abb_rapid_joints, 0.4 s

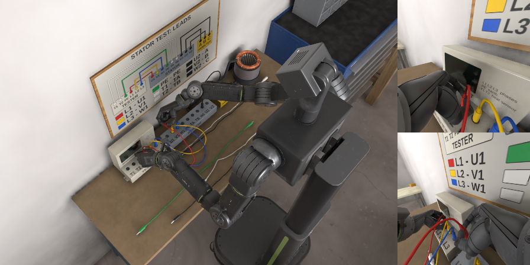R joints 42 -2 -46 59 68 -48 10, 544 159 993, -35 62 -70, 87 50 1, 0, tips 17 30 90, 15 47 91, 5 38 53, -8 36 47, -19 35 42. L joints -1 12 -2 96 -14 -42 91, 553 282 916, 63 -35 -69, -49 -87 0, 1, tips 18 -29 90, 15 -48 92, 5 -37 53, -8 -35 47, -18 -35 42. Torso joints 878. Base. Camera -180 704 2383, 37 -38 -85, -72 -70 1
T_ROB_R: MoveAbsJ [42.2,-1.5,-46.2,58.8,67.5,-47.5,9.8], vmax, fine, tool0;
T_ROB_R: g_MoveTo 0.2;
T_ROB_R: Set_thumb [16.8,29.8,89.8];
T_ROB_R: Set_index [15.5,47.4,91.3];
T_ROB_R: Set_middle [5.4,37.9,53.0];
T_ROB_R: Set_ring [-8.2,35.6,46.8];
T_ROB_R: Set_little [-18.5,35.5,42.4];
T_ROB_L: MoveAbsJ [-1.2,11.6,-1.7,95.8,-13.7,-42.0,90.6], vmax, fine, tool0;
T_ROB_L: g_MoveTo 1.1;
T_ROB_L: Set_thumb [17.7,-28.9,90.4];
T_ROB_L: Set_index [15.4,-47.8,92.3];
T_ROB_L: Set_middle [5.5,-37.4,52.9];
T_ROB_L: Set_ring [-8.4,-35.4,46.9];
T_ROB_L: Set_little [-18.2,-34.8,42.4];
Set_torso [878.3];
Set_base [0.0,0.0,0.0];

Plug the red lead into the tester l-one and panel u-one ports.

T_ROB_R: MoveAbsJ [42.4,-1.7,-46.2,58.4,67.6,-47.5,9.7], vmax, fine, tool0;
T_ROB_R: g_MoveTo 0.0;
T_ROB_R: Set_thumb [18.4,50.8,76.8];
T_ROB_R: Set_index [20.6,27.2,74.8];
T_ROB_R: Set_middle [5.4,37.9,52.9];
T_ROB_R: Set_ring [-8.3,34.9,47.4];
T_ROB_R: Set_little [-18.3,35.5,42.4];
T_ROB_L: MoveAbsJ [-1.0,11.2,-1.8,94.2,-14.2,-41.1,90.8], vmax, fine, tool0;
T_ROB_L: g_MoveTo 0.0;
T_ROB_L: Set_thumb [18.1,-53.0,74.1];
T_ROB_L: Set_index [21.3,-24.8,73.4];
T_ROB_L: Set_middle [5.5,-37.4,52.8];
T_ROB_L: Set_ring [-8.5,-35.6,46.7];
T_ROB_L: Set_little [-17.6,-34.1,43.0];
Set_base [-0.1,0.1,0.0];
